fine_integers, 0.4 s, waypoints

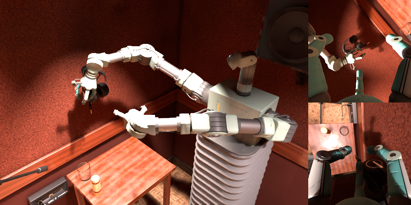R 489 -683 535, 28 -25 -93, -54 -84 6, 39, tips 0 -28 147, 24 13 147, -24 14 146. L 470 -300 603, -44 -76 -47, 23 41 -88, 122, tips 0 69 146, 60 -35 146, -60 -34 146. Camera 1081 485 1333, -58 -60 -55, -72 70 0
48921,-68254,53547,28171,-8117,5128,3910,0,-2810,14684,2356,1349,14656,-2382,1354,14638,47030,-30035,60334,-6398,-24033,14395,12188,0,6886,14622,6003,-3471,14623,-5957,-3406,14621

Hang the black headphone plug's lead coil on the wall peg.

50985,-64688,53547,28167,-8198,5167,8835,0,-5235,14692,4507,2593,14660,-4531,2598,14646,47008,-29999,60335,-6397,-24027,14396,12330,0,6916,14650,5933,-3448,14597,-5982,-3431,14615
